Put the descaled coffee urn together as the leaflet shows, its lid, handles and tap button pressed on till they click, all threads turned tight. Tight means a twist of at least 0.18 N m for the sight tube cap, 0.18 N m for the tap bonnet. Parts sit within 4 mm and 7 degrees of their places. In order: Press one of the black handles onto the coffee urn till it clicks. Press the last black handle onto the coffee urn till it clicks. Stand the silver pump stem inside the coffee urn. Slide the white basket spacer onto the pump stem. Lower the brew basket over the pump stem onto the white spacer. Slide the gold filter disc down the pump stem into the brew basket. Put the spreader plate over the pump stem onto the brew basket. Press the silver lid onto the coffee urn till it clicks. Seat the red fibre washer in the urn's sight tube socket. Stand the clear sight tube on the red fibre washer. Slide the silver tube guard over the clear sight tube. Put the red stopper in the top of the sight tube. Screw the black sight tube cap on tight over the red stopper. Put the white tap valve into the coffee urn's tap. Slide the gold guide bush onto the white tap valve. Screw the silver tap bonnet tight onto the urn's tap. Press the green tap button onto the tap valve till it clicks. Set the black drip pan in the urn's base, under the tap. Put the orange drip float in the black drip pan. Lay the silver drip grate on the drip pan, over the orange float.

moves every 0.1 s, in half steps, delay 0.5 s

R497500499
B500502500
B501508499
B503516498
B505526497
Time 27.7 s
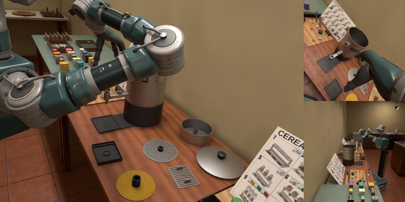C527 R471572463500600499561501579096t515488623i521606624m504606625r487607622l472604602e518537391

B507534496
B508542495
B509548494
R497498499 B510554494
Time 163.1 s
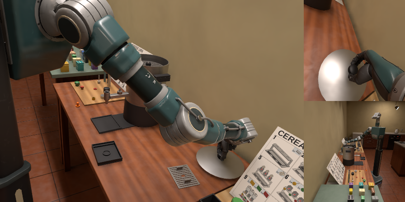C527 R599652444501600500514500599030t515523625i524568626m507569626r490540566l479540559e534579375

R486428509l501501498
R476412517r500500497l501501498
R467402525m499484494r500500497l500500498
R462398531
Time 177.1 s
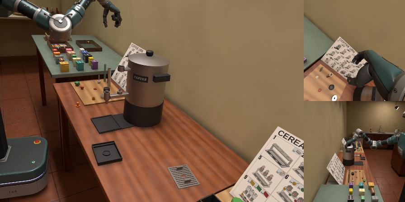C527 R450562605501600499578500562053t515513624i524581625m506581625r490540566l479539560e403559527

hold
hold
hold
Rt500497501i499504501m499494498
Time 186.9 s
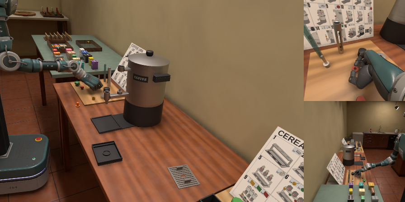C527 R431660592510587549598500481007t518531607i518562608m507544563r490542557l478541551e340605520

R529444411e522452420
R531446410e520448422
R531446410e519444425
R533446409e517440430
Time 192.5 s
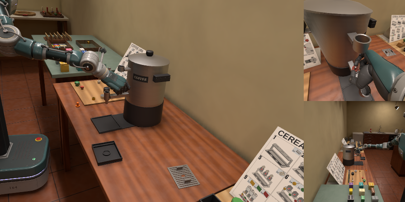C527 R480620505511586549598499480007t518531607i519562608m507545563r490543556l478542551e369568482

Rt500498500i500502500
Rt500497501i500503500
Rt500497500i500503500
Rt499494500i499507500m500499503r500499502l500499501
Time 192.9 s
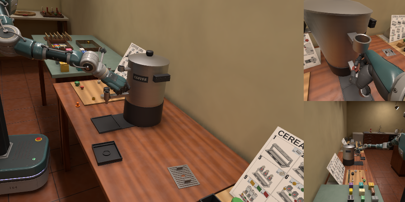C527 R480620505511586549598499480007t518531607i518562608m507545563r490543556l478542551e369568482

Rt499495500m500499507r501497503l501497503
Rt499497499m500498507r500498506l500499504
Rm500499507r500499504l500499503
Rm500500505r500500503l501500506
Rr500500502
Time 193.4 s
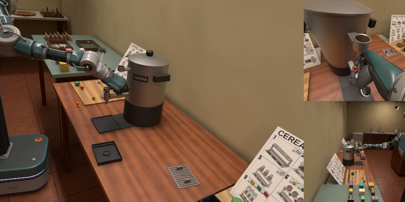C527 R480620505511587549598499480012t518528607i518565608m507545563r490543556l478542551e369568482

Rr500500502
Rr500500502
R496492501r500500502
R496474501r500500502
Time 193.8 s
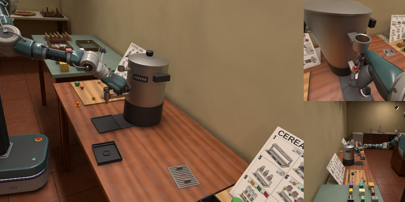C527 R480620505511587549598499480018t517523606i517570608m507543570r490540561l478540554e369568482

R492460495r500500502
R475458479
R458466462
R448472451501498502500
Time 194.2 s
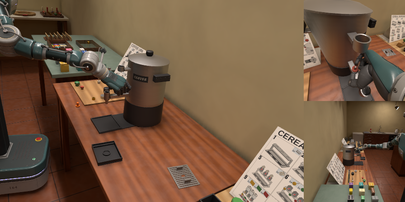C527 R480620505511587549598499480018t517523606i517571608m507543574r490540564l479540559e369568482

R445476450
R445480454
R449482459500500500500e458458460
R455484470
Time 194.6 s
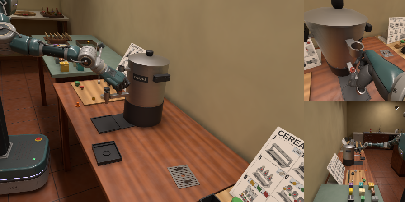C527 R478614503511587549598499480018t517523606i517571608m507543574r490540566l479540559e366565478

R465488481
R480494492
hold
hold
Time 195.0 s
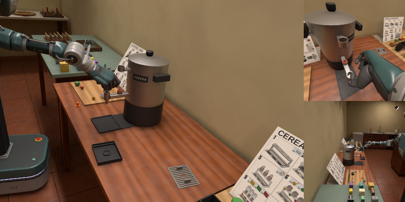C527 R466609492510587549598500481018t517523606i517571608m507543574r490540566l479540559e357558468

hold
Rt500500501
Rt501497506i500505507m499500507
Rt501486515i501517516m498506526
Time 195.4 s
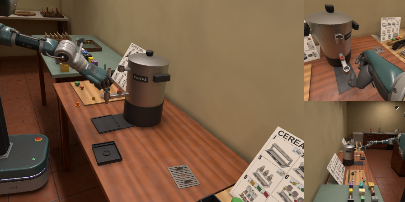C527 R461607488510587549598500481018t517523606i517571608m507543574r490540566l479540559e351551463

R496498501t500474517i504529516m498531546
Rt500471511i505527508m498555543
Rt500478503i505514502m499549526
Rt498489499i504505500m503533506
Rt498495499i502503500m503517500
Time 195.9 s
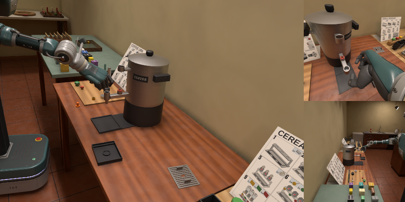C527 R461608488509587549598500481021t517522610i517573612m506543577r490540566l479540559e351551463

Rt498498499
hold
hold
Ri500501500
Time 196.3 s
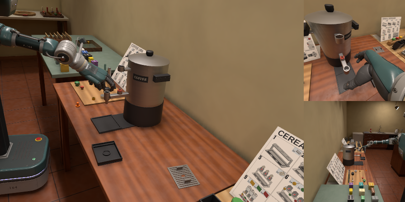C527 R461608488509587549598500481092t518491624i522603625m504594626r490540566l479540559e351551463

hold
hold
hold
R496498506t500502501i500499500m500499500
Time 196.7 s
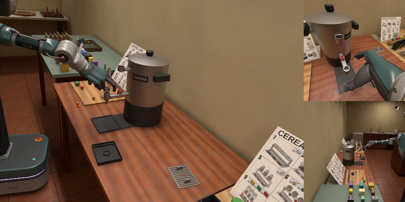C527 R461608488509587549598500481096t515488623i523605624m507606626r490540566l479540559e351551463

R494498524497500499500t500512501i500494501m500494499
R489500547494502500500t500517502i500489501m500488500
R488500571492502501500i500485501m500488500
R486502588491502503500t500511500i500487500m500487500
R484504606491502503500t500510500i500488500m500488500
R481504616489502504500t500510500i500489500m500488500
R479504618488502502500t500510500i500488500m500488500
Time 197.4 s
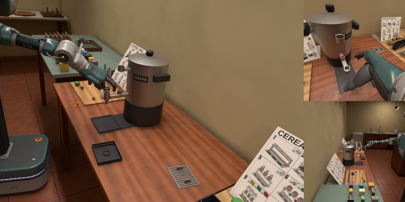C527 R461608490509587549598500481096t515491624i523604625m507605625r490540566l479540559e351550463

R479504618488502502500t500509500i500488500m500488500
R479506618488502502500t500509500i500490500m500488500
R481504618488502502500t500502500i500495500m500495500
R482504619488502502500t500503500i500497500m500496500
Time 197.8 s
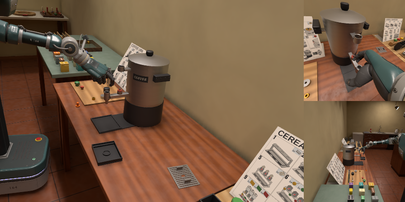C527 R458609506508590543598501479065t515508625i523587625m507589625r490540566l479540559e353551463

R482504619488502502500
R479506618488502502500t500507498i500496499m500496499r500500499l500500499
R479506618487502505500t500502500i500499500m500499500r500501500l500499500
R479504618487502505500t500501500r500500501
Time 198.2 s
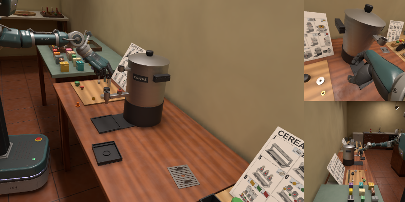C527 R454611529507593535597501477039t515519625i523573626m506574625r490540566l479540559e357563471

R482504619488502502500i500502500r500500501e546532596
R481506618488502502500i500501500e543524599
R481506618488502502500e539518605
R479506618488502502500e534514611
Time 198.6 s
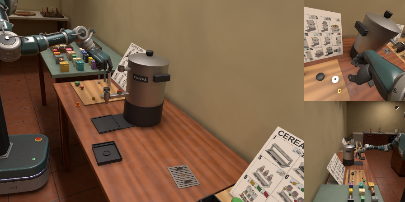C527 R451612553506596527597500476032t515523625i523569625m506570625r490540566l479540559e365576486

R479506618488502502500e531508612
R479504618488502502500
R481504616488502502500
R481508611488502502500
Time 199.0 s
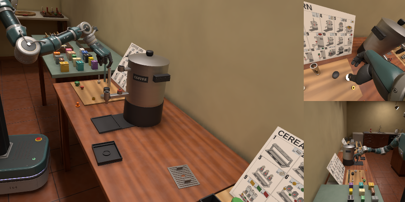C527 R447614576505598518597500474031t515524625i523570625m506570625r490540566l479539559e374583507

R483512604489502504500
R484518589491502503500
R488524571492502501500e501484572
R491526544e499490543
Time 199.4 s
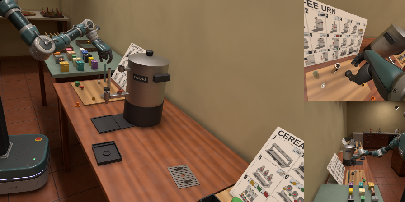C527 R443615600503599510596500472031t515524625i523570625m506570625r490540566l479539559e381585530

R495524521
R496518506
hold
R498502501500500500500
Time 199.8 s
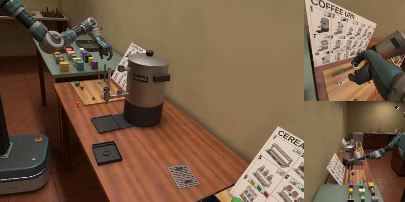C527 R440618621500600502596500470031t515524625i523570625m506570625r490540566l479539559e382583552

hold
hold
hold
hold
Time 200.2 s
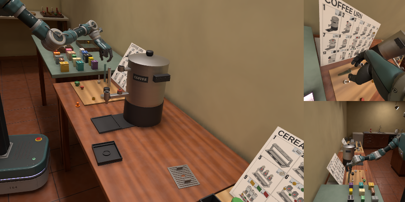C527 R439623626500600500595499470031t515524625i523570625m506570625r490540566l479539559e381582558

hold
R499498498
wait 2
R498500501
hold
R496502501
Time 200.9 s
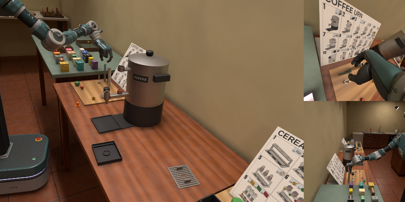C527 R439623626500600500595500470031t515524625i523570625m506570625r490540566l479539559e381582558

R496516499
R495532498
R495538498
R496532499
hold
R498504501
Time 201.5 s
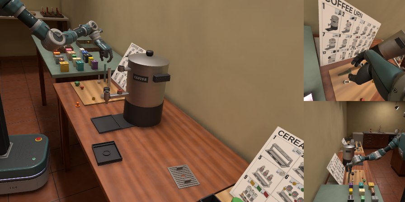C527 R440623626500600500595500470031t515524625i523570625m506570625r490540566l479539559e381582558

hold
hold
Rt500506500i500495500m500495500
hold
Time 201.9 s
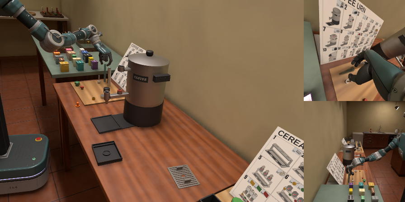C527 R439630626500600500595500470031t515524625i523570625m506570625r490540566l479539559e379584558

Ri500495500m500495500
Rt500505500i500495500m500495500
Rt500504500i500495500m500495500
Rt500505500i500495500m500495500
Rt500505500i500495500m500495500
Rt500501500i500499500m500499500
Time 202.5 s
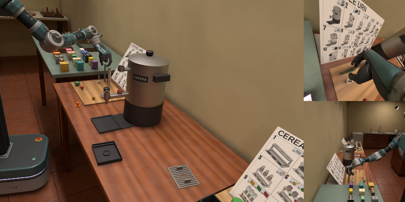C527 R439631626500600500595500470023t515528625i523566625m506566625r490540566l479539559e379584558

Rt500506498i500497499m500497499r500500499
Rt501511496i499496498m499495497r500500497l500500498
Rt501514495i499494498m499493497l501500497
Rr500500497
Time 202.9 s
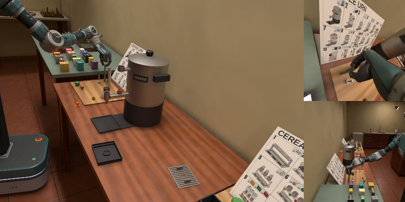C527 R439631626500600500595500470013t515533625i524561625m506560625r490540566l479539559e379584558

R498488501i499494498m500493497r500500497l501501497
R498468501r500500497
R499444498i499493498r500500497l500500498
R497426492r500500497l500500498
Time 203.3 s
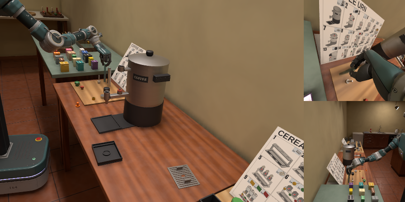C527 R439631626500600500595500470008t515535624i524558625m506559625r490540565l479539559e379584558

R498422471e522484473
R501428444r500501497l500501498e524488449
R505436420
R504444407
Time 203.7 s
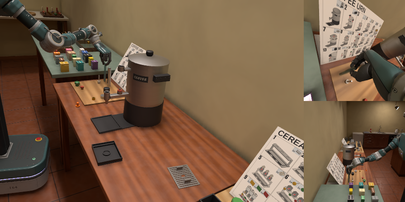C527 R439628626500600500595500470006t515537624i524558625m506558625r490540561l479539555e380584558

R505448402r499501499l500501499
R506450400
R506450400e508486416
R508450399r500501499l500501499
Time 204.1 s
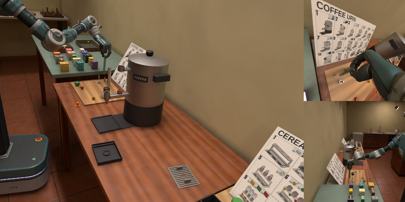C527 R440613620501600500595499470006t515537624i524557625m506558625r490540559l479540553e383581552

R512448400
R515448401
R517446402
R520446403
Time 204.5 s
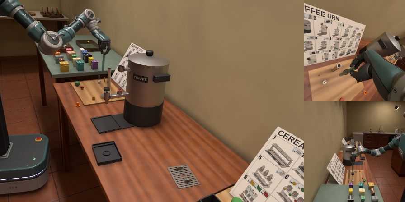C527 R441602600501600500595499470006t515537624i524557625m506558625r490541557l478541552e385581536

R522446404e498464430
R527446405
R529444406500500500500
R532446407
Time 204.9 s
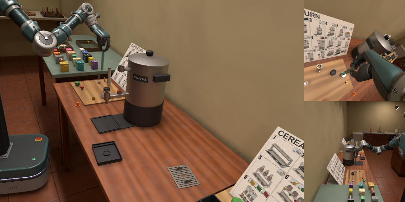C527 R444592579501600500595499470006t515537624i524557625m506558625r490542556l478542551e386578519

R535444408
R537444410
R540444411
R542444412
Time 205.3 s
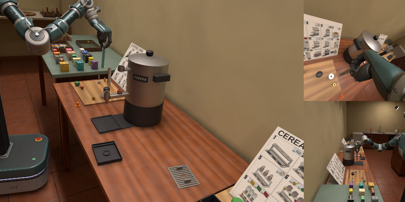C527 R449581559500600499595499470006t515537624i524557625m506558625r490542556l478542551e385571505

R547444413
R548444416
R549446418
R548450423
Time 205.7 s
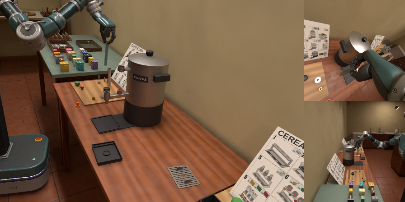C527 R456570540500600500596500470006t515537624i524557625m506558625r490542556l478542551e384564495

R544460428
R539474439t503511496i498493497r500501500
R528492455
R514508476
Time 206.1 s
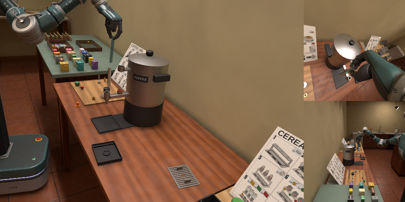C527 R466559522500600500596500470006t515537624i524557625m506558625r490542556l478542551e386555490

R503514490
R499510498
hold
hold
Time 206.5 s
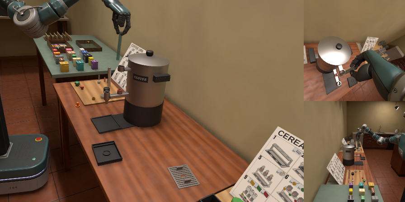C527 R476550507500600500595500470006t515537624i524557625m506558625r490542556l478542551e389548490

hold
hold
hold
R495498504
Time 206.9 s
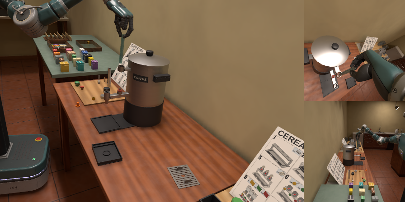C527 R479552503500600500595500470006t515536624i523557625m506558625r490543556l478542551e388548490

hold
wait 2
R494504502499500498500e492500490
R492510503498500494500
R492514503498500494500
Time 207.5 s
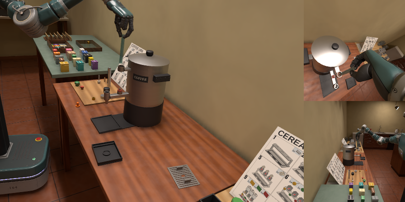C527 R479553503500600500595499470006t515536624i523557625m506558625r490543556l478542551e388548490

R494514502501500496500
R497514503
R496514501
R496518501
R496528501
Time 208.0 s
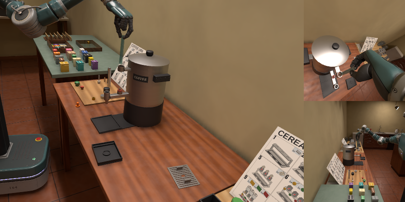C527 R479554503502600499595498470006t515536624i523557625m506558625r490543556l478542551e387549488

R498540501
R498548501
R496548501t501511497
R496544501
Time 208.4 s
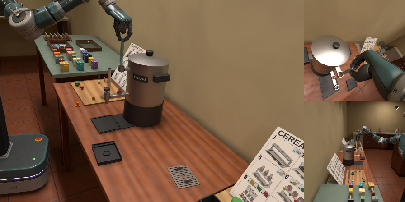C527 R478557504504600499595496470006t515536624i523557625m506558625r490543556l478542551e385551487

R496534501
R497524503
R497512503
hold
